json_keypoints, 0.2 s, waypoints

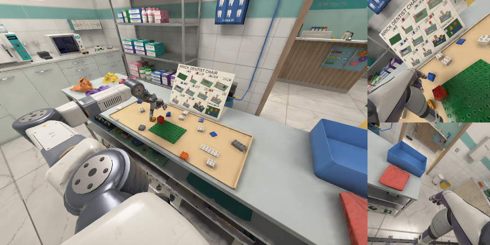R 351 -486 308, 0 0 -100, 100 0 0, 96, tips 15 -12 123, 21 106 124, 4 106 125, -13 107 122, -28 104 102. L 368 650 84, 0 1 -100, -95 -30 -1, 72, tips 15 12 123, 15 -106 124, 6 -44 74, -10 -40 66, -22 -39 59. Base. Head 52 39. Camera 103 67 515, 48 61 -63, 78 -62 0
{"right": {"points": [350.8, -485.9, 427.6, 292.9, -485.8, 307.6, 408.9, -485.7, 307.6], "thumb": [14.9, -12.0, 123.1], "index": [21.1, 105.6, 124.2], "middle": [3.9, 106.3, 125.3], "ring": [-12.6, 106.7, 121.6], "little": [-28.1, 104.4, 102.2]}, "left": {"points": [367.5, 649.6, 203.8, 324.1, 636.5, 83.6, 411.9, 664.5, 84.1], "thumb": [14.6, 12.5, 122.9], "index": [15.0, -105.6, 123.5], "middle": [6.0, -43.7, 74.5], "ring": [-9.8, -40.3, 66.3], "little": [-21.5, -39.3, 59.3]}, "base": [0.0, 0.0, 0.000], "head": [0.901, 0.682]}

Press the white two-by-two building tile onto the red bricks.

{"right": {"points": [350.8, -485.9, 427.5, 292.9, -485.8, 307.5, 408.9, -485.7, 307.6]}, "left": {"points": [363.6, 658.2, 203.7, 323.1, 651.1, 83.5, 402.4, 677.2, 84.2], "thumb": [14.7, 3.5, 124.8], "index": [15.0, -97.6, 125.6], "middle": [5.8, -43.0, 75.0], "ring": [-9.9, -40.1, 66.0], "little": [-20.8, -38.8, 59.3]}, "base": [0.0, -0.1, 0.000]}
